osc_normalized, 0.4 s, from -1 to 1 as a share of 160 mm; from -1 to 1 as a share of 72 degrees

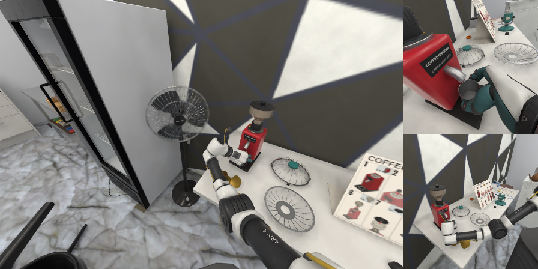R 589 -401 70, 47 -54 -70, -75 -66 0, 48, tips 15 14 124, 24 76 126, 6 77 125, -10 43 56, -22 42 51. Base. Camera 103 -24 641, 78 -20 -60, -24 -97 1

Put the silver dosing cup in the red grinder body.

[0.000, 0.000, 0.000, 0.000, 0.000, 0.000, -0.05, 0.003, -0.091, 0.010, 0.007, 0.047, 0.003, -0.004, 0.063, 0.013, 0.000, 0.000, 0.000, 0.000, 0.000, 0.000, 0.000, 0.000, 0.000]
